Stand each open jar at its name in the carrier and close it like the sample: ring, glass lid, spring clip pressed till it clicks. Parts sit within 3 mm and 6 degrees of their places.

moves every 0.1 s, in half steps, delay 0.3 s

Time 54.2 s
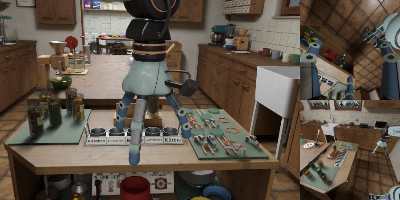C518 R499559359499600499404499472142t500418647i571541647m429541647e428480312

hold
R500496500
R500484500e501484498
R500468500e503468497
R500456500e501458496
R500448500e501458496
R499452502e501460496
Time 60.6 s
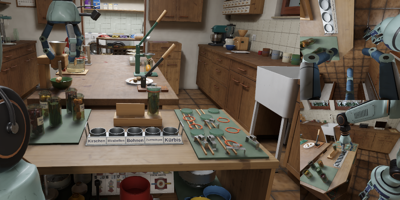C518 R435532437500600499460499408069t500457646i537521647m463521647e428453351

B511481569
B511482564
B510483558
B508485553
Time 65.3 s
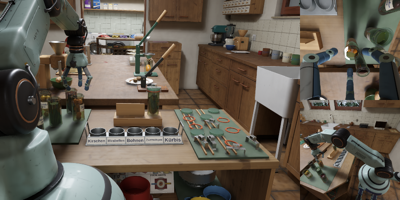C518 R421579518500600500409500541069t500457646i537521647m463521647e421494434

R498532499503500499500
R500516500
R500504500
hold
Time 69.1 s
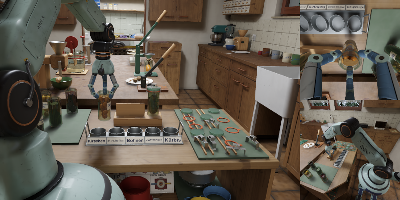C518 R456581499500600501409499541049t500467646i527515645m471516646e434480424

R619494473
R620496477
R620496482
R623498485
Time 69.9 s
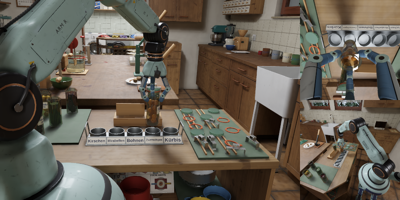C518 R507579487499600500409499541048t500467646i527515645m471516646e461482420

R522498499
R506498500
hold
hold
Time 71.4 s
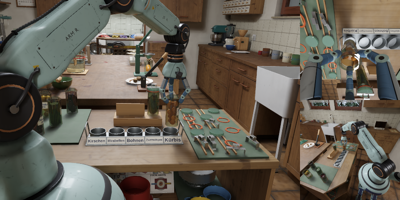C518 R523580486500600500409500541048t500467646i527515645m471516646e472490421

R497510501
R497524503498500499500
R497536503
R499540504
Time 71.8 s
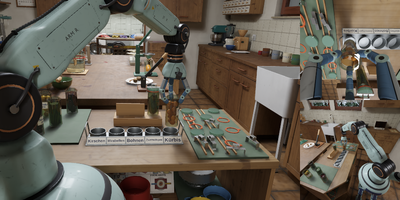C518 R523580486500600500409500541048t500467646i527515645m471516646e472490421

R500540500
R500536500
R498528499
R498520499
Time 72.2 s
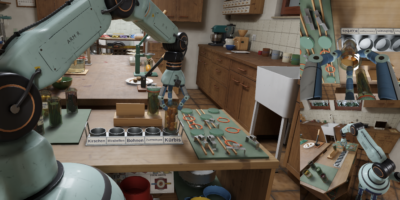C518 R523588487500600499409500541048t500467646i527515645m471516646e473493423

Rt500516494i484492495m517489494
R500512500
hold
hold
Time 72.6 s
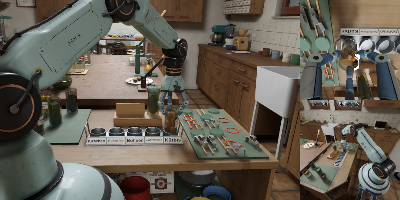C518 R523593487500600500409500541048t500467646i527514645m471515645e474495424

Rt500512496i488493496m513492496
Rt500504499i496498499m505497499
Rt500499500i501500500m499500500
Rt500497500i502502500m498501500
R500508500t500495500i504502500m496502500
Rt500494501i507504501m495504501
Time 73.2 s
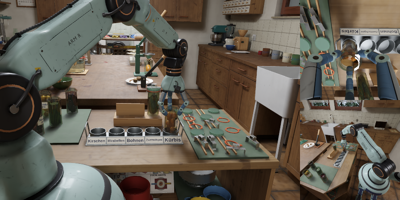C518 R523593487500600500409500541049t500467646i527515645m470516645e474495424

Ri506504501
hold
hold
Rm500501500
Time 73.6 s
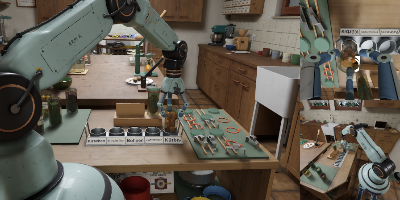C518 R523594487500600499409500541061t500461646i533518646m466519646e474496424

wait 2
R500484500
R497464501
R490434503
R478412507t500497500i502502500m498501500
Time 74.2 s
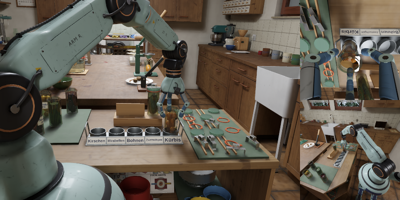C518 R523594487500600499409500541065t500460647i535520646m465520646e474496424

R456410519503500499500
R430422531t500498500
R410446541502500501500
R400468546503500503500
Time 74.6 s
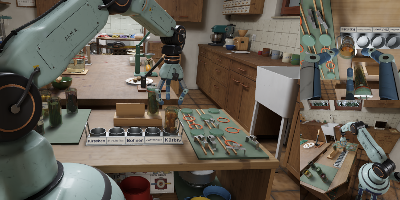C518 R519579488500600500409500541067t500458647i536521646m464521646e471490422

R395486549504500501500
R395498549504500501500
R393504548504500501500
R395510549504500501500
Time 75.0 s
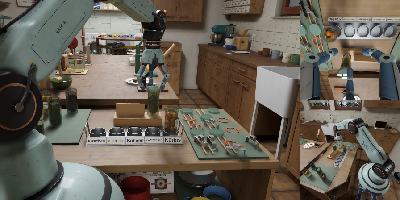C518 R500568497500600503409499541069t500457647i537522646m463521646e460483422

R392514550506500502500
R393514548
R393512548506500502500
R392512550
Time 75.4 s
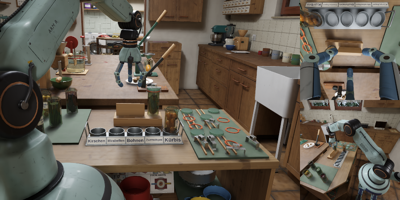C518 R477570508501600505409498541069t500457647i537522646m463521646e448483425

R393512548504500501500
R392514550506500502500
R395512549
R395512547506500502500
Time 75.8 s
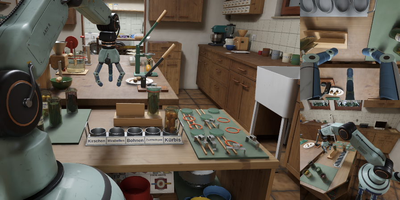C518 R454572518500600508409497542069t500457647i537522646m463521646e438487430

R392514550
R392514550506500502500
R397514548
R409510543506498502500
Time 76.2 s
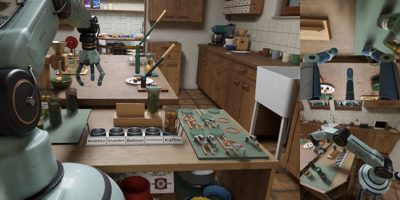C518 R431575529500599511409495542069t500457647i537522646m463521646e428495436

R433508530
R458506519
R480502510
hold
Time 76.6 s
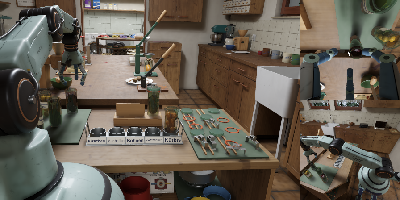C518 R410578539499599514409494541069t500457647i537522646m463521646e419511443

hold
hold
hold
hold
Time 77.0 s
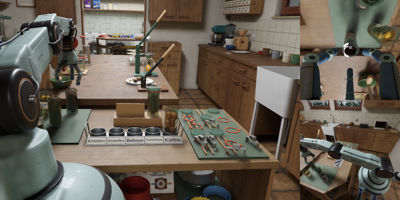C518 R406578540499599515409493541069t500457647i537522646m463521646e417521445

hold
R499514502
R499530502501500503500
R499548502
R499554502
R497548501
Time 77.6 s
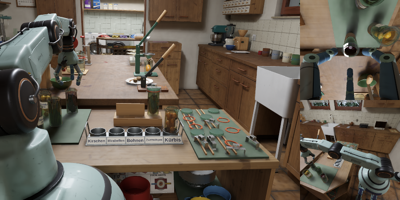C518 R406579541499599515409493541069t500457647i537522646m463521646e418521445

R499534502
R500516500
hold
hold
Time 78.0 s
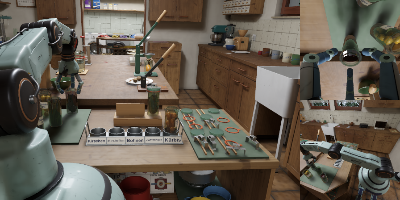C518 R406589541498599515409492541069t500457647i537522646m463521646e417521445

R500500500t500505500i496497500m504498500
hold
Rt500505500m504498500
Rt500505500i496498500m504498500
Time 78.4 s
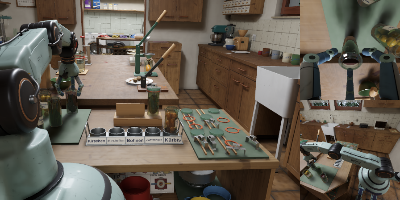C518 R406592541498599515409492541069t500457647i537522646m463521646e417522445

Rt500505500i496498500m504498500
Rt500505500m499500500
Rt500505500i497498500
Rt500505500i497498500
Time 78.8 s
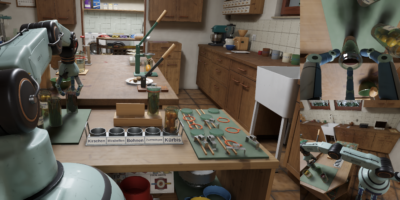C518 R406592541498599515409492541057t500464647i532519646m467519646e417522445

Rt500501500i500500501
Rt500506498i493496498m508495498
Rt500512495i485491494m517491495
Rt500517493i479488491m522488492
Rt500516494m521489493
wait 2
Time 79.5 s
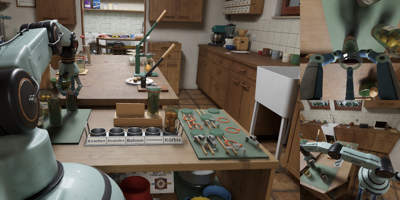C518 R406592541498599515409492541050t500470646i528517646m468518646e417522445

Ri480488492m519489493
R500498500502500501500
hold
R499498502
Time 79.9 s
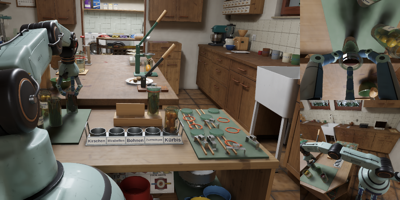C518 R406592541498599515409492541049t500471646i528517646m469518646e417522445

hold
Rt500514495i481487492m517491494
hold
R503496499
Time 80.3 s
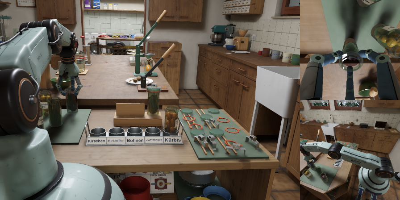C518 R406592541497599515409491541047t500471646i528517646m471517646e417521445

R508486494
R517476487
R539468465500500500500i481486491m517492494
R564464441498500499500
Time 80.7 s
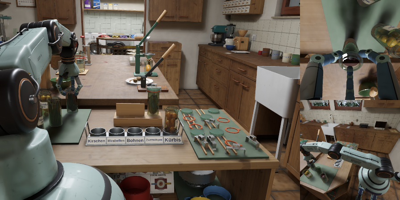C518 R406591541497599515409491541047t500471646i528517646m471517646e417521445

R581466428
R585474423496500499500
R586480421
R590482423496500499500
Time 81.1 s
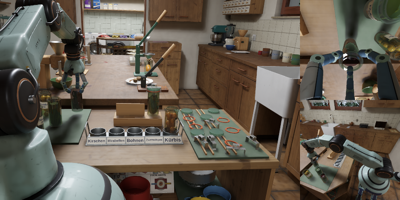C518 R416585532497599515409491540047t500471646i529516646m471517646e419504439

R593484426496500499500
R598486430
R600488435494500498500
R600490441
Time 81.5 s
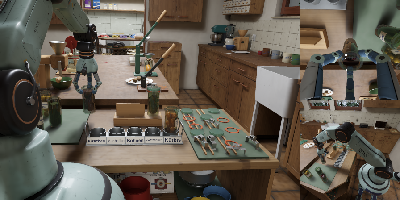C518 R435581515498599514409492541047t500471646i529516646m471517646e426485429

R605492445
R608492450496502499500
R610494457
R613496460496500499500
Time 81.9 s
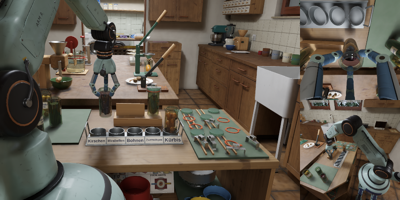C518 R457579501498599512409493541047t500471646i529516646m471517646e435476421

R612500462496500499500
R611504464496500499500
R608508467497500497500m515491494
R595514469497500497500
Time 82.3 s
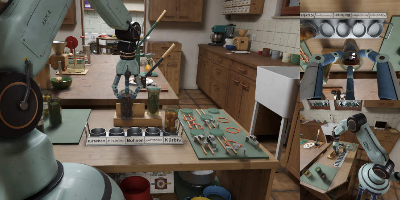C518 R480579492498600510409494541047t500471646i529516646m471517646e446474417

R568518479
R538520488
R514510496
R503502499
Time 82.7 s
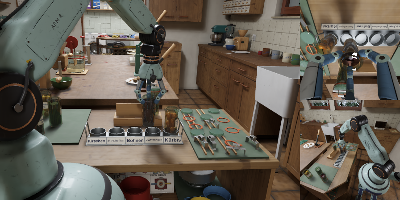C518 R502581485499600507409496541047t500471646i529516646m471517646e458477417

Rt501515495i479486491m514492495
hold
hold
hold
hold
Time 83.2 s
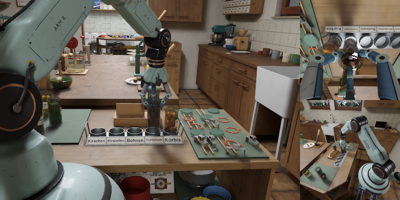C518 R505584484499600507409496541047t500471646i529516646m471517646e462479417

hold
hold
R501498498
Rt501515494i479486490m513492496
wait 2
R497512501497500501500
R497526501
R499538502497500501500
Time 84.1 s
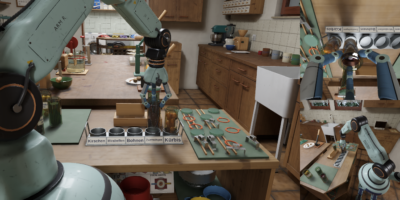C518 R505584484499600507409496541047t500471646i528516646m471516646e461479417

R500538500
R500532500
R500520500
R498510499t501515494i479485489m514494495
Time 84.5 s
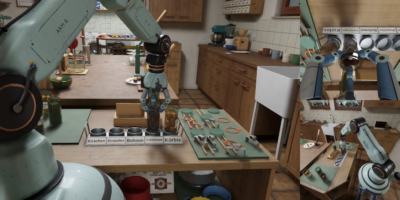C518 R505590484498600505409496542047t500471646i528516646m470516646e463482419

Rt501515494i482485491
R500508500
hold
R500510500t501511496i486489494m510495497
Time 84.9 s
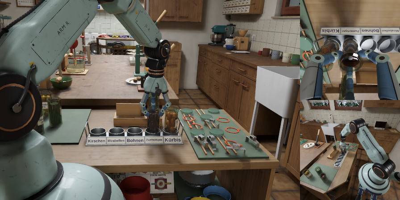C518 R505593484499600506409496541047t500471646i528516645m470516645e463484421

Rt500504499i495496498m503498499
Rt500499500i501500500m499500500
Rt500497500i502501500m497501500
Rt500495500i504502500m496502500
R498502499t500490501i506504501m494504501
Rm497503501
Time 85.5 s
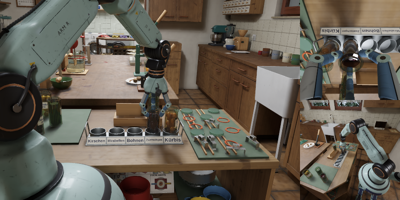C518 R505594484498600506409496542050t500470646i529517645m469517645e464484421

Ri503502501
hold
hold
R500484500
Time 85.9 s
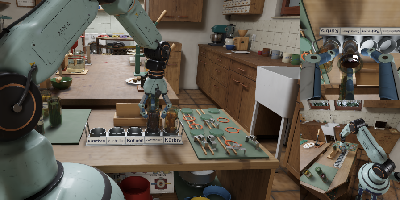C518 R505594484498600506409496541065t500460647i535520646m464521646e464484421

R497464501
R484438503
R465420505t500498500i502501500m498501500
R433422511
R408442517498500499500
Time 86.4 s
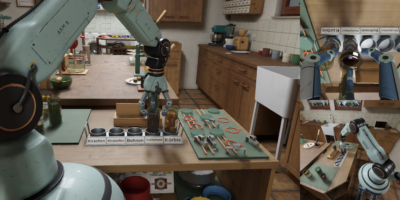C518 R505591484498600506409496542066t500459647i536520646m464521646e463483420

R393464523
R385480522497500501500
R383492522497500501500
R383498522497500501500
